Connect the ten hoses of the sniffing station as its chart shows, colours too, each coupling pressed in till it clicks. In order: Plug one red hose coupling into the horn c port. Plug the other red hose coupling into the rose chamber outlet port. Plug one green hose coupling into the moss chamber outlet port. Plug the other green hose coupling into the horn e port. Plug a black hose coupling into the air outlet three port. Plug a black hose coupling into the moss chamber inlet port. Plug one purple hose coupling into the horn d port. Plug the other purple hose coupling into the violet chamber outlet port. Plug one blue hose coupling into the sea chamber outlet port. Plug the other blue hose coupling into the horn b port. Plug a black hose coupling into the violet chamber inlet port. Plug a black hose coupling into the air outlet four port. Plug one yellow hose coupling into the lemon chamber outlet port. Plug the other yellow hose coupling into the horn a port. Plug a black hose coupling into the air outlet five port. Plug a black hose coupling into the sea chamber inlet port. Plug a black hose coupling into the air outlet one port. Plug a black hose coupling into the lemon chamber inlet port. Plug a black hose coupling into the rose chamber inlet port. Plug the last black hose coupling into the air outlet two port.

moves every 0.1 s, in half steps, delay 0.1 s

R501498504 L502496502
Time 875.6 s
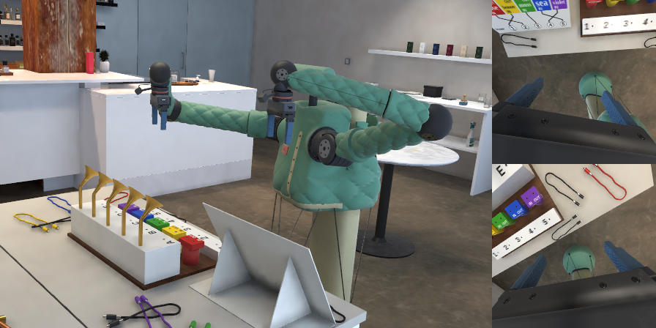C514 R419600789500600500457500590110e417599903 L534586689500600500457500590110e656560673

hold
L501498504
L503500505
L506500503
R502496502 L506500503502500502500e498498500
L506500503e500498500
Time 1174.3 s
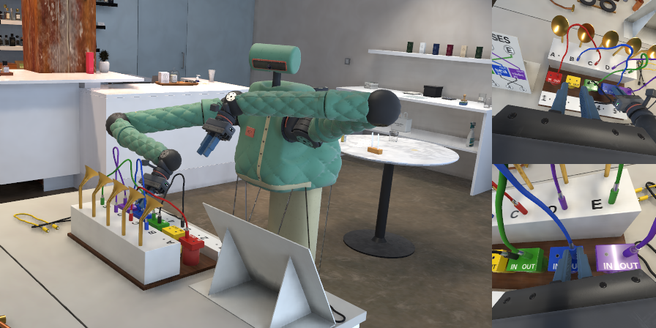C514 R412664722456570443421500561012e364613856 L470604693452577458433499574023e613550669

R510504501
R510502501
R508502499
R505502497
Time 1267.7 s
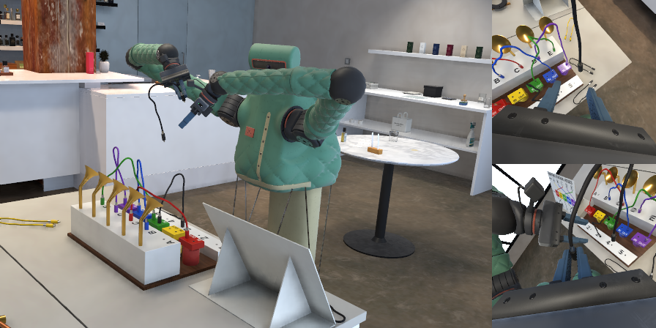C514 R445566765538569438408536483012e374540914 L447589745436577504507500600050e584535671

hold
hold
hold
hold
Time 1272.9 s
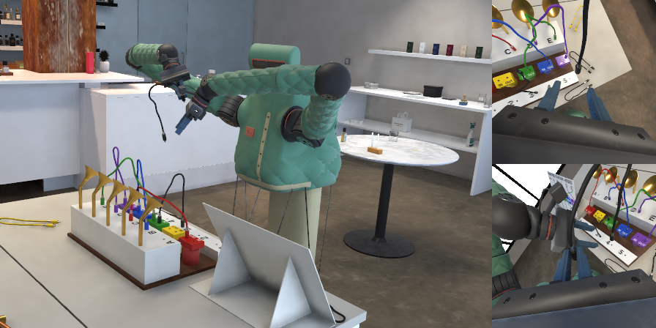C514 R445566765538569438408536483012e374540914 L442596749445583503487487598050e571532672

L473520508512482489500
L472514500507488493500
L470508496505494497500
L473504492
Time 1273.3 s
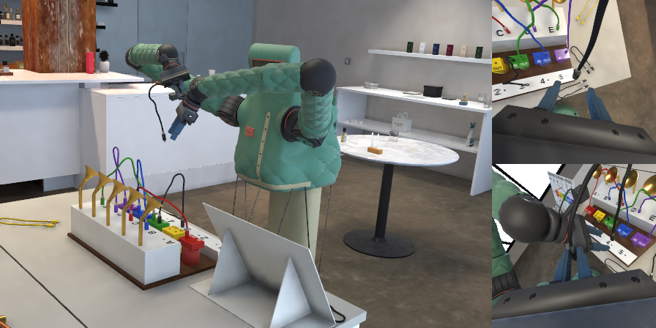C514 R445566765538569438408536483012e374539914 L435602751451587503472481594050e561530674

L477502493
L482500496
L490498497
hold
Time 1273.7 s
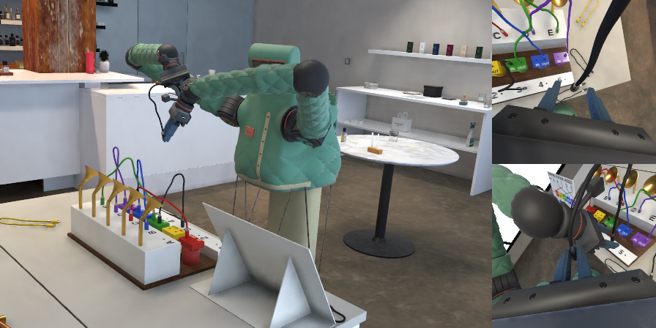C514 R445566765538569438408536483012e374539914 L430603750452588504471480594050e556531674

L502498498
hold
hold
hold
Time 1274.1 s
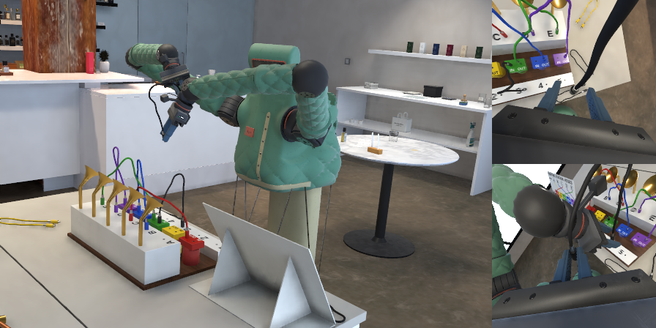C514 R445566765538569438408536483012e374539914 L429603749452587504471480594050e556531674

hold
hold
hold
hold
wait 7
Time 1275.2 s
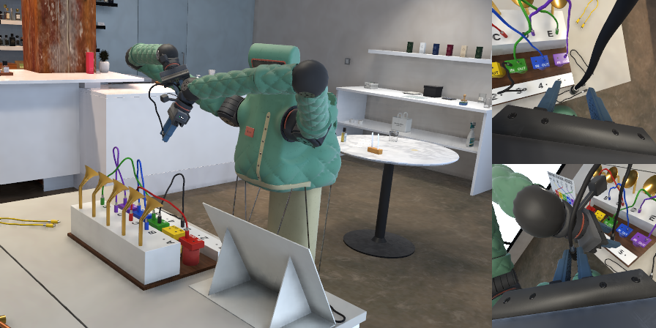C514 R445566765538569438408536483012e374539914 L429603749452587504471480594050e556531674

hold
hold
hold
hold
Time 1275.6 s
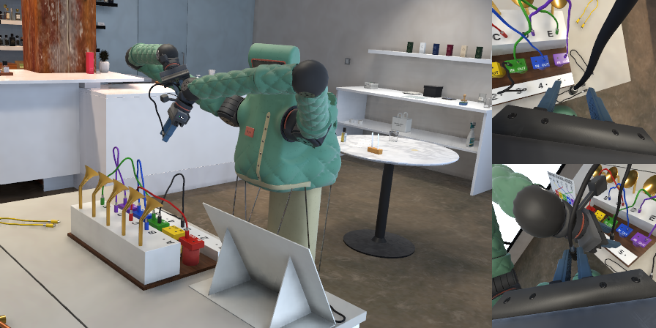C514 R445566765538569438408536483012e374539914 L429603749452587504471480594050e556531674

hold
hold
L504496501500500500460
L504496501500500500460
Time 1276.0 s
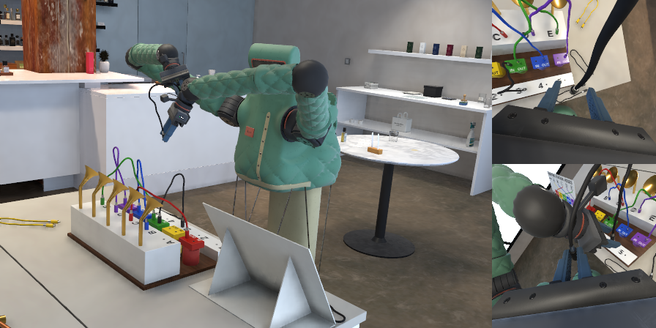C514 R445566765538569438408536483012e374539914 L429603749452587504471480594050e556531674

L502498500500500500460
L502498500500500500471
hold
hold
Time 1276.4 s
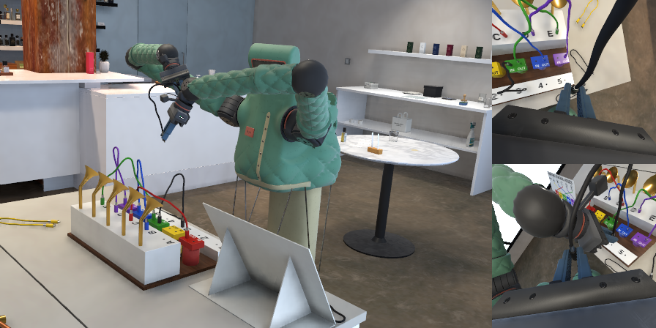C514 R445566765538569438408536483012e374539914 L429603749452588504471480594013e555531674

hold
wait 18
R497496494500504502500 L505500495498500502500
R490494484501508504500 L504504488496502501500
R478492473501514506500 L505508480492506499500e498504498
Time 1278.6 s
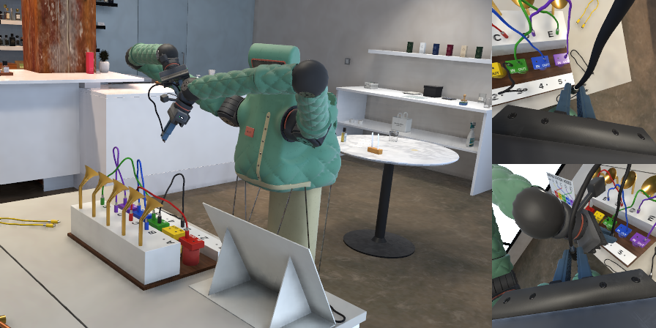C514 R444566764537569437408535485012e374539914 L429603749451587503471481594013e556531674

R467492461501520510500 L504514470488510498500
R458500454500526512500e512460469 L506522460482514498500
R452512451500530514500e517452464 L505528450478516497500
R457528458500532516500 L505528446476516497500
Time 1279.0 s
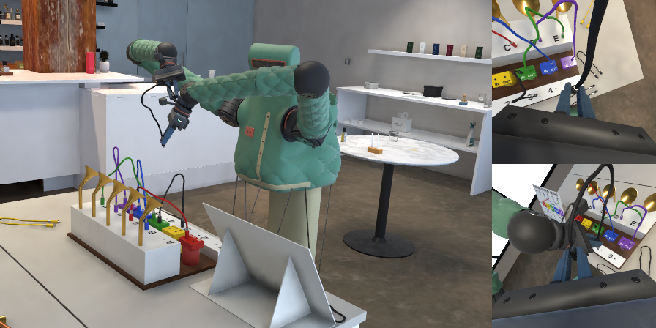C514 R436566756523571434404529499012e376533910 L429607742453588498479491597013e557532673

R464544467500534516500 L505528446476516497500
R473564476500534516500 L507528448478516497500
R476578483498536518500 L505528450478516497500
R478586485496536518500e508474441 L505528450478516495500e498508498
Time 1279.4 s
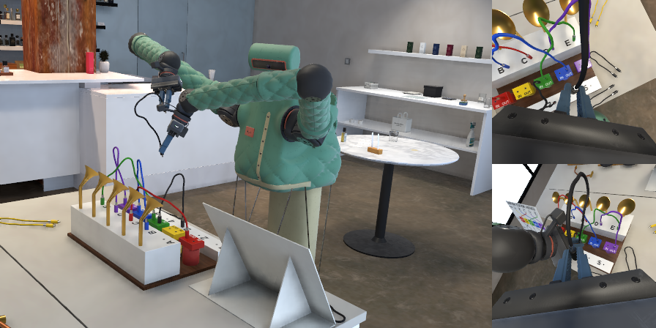C514 R428577749499573431404519521012e380524904 L430614731454588490491507599013e559534672

R480588487496536516500e502484430 L505528448477516493500
R482590487496536516500e494498416 L505528446477516493500
R482590487496534518500e487512405 L505528448477516495500
R479590489494534517500e486522397 L504524454480514495500
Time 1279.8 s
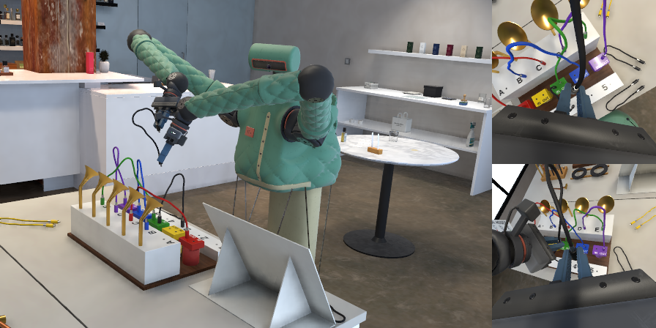C514 R424595746474569432411510544012e381520892 L431620720457588481503523597013e560535672

R479588489492536517500e483530391 L503518464484512496500
R481586491492534517500e485538387 L503510478490508497500
R481588491492534517500e488544381 L504506488494504497500
R481586491490534517500e493550380 L503500496496502499500
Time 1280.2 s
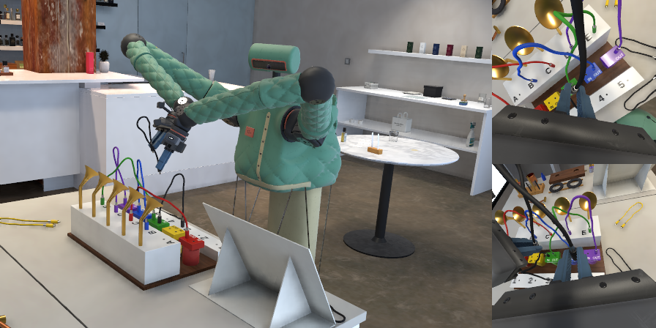C514 R419614744451561438423503564012e379524871 L431624713457587476511532594013e560536671

R479584491489532519500
R477580489490528517500
R474578486490526515500
R468570483492522511500
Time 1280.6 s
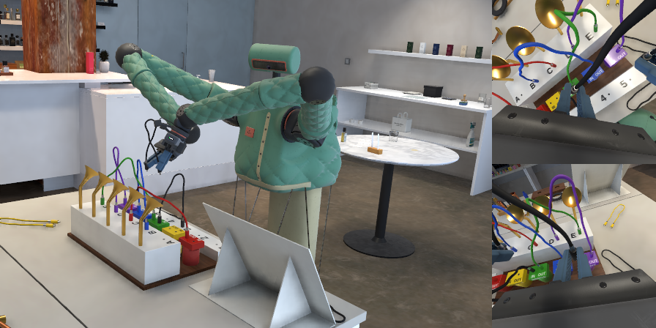C514 R415631741432550447439500579012e378534848 L431624712457587475512533594013e561536671

R464560483495514509500
R460550480497508506500e495542465
R461542478498504502500
R464534481
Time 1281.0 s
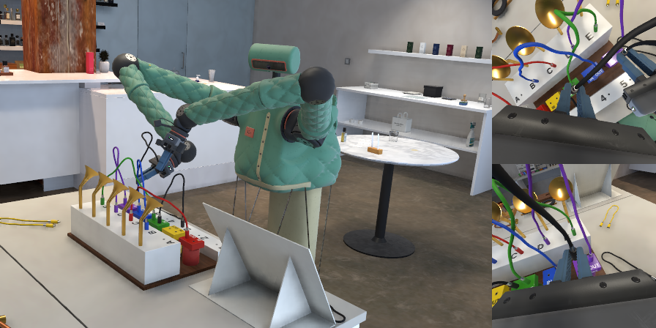C514 R407644736424544452446499584012e377544836 L431624713457587475512533594013e560536671

R474528486
R483516492
R490510497
hold
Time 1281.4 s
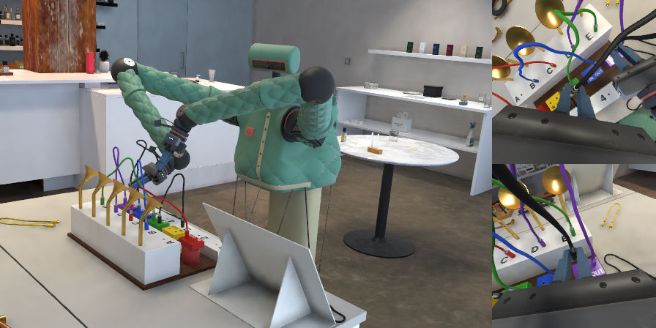C514 R402649733424544452447500585012e376549835 L431624713457587475512533594013e561535671

R498500502
R500498502
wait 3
R499496504 L499496504
R497496504 L497496506
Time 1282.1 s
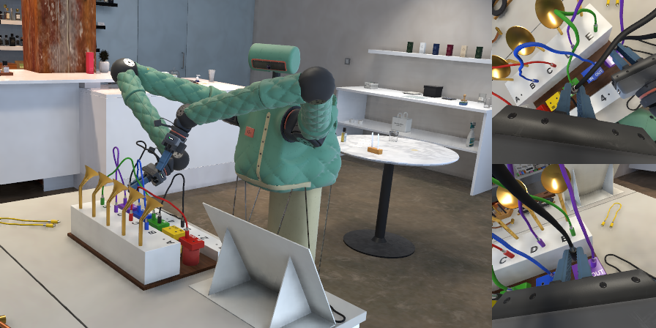C514 R401650733424544452447500585012e376549835 L431624713457587475512533594013e561535671

hold
R499498504
hold
hold
hold
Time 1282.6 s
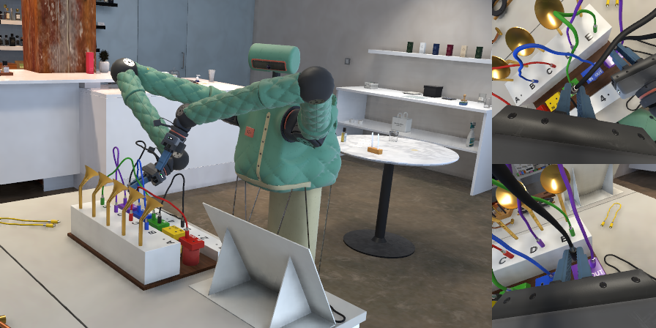C514 R401650733424544452447500585012e376549835 L431624713457587475512533594013e560535671

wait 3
R500504502
R502510502
R502522502
R502530502
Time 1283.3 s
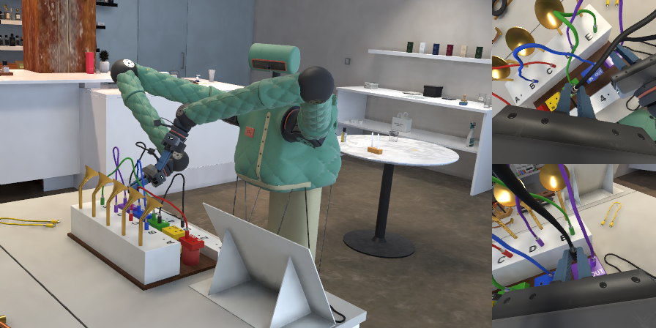C514 R401651733424544452447500585012e376550834 L431624713457587475512533594013e560535671

R502536502
R504534503500498498500
R504526503
R501514504
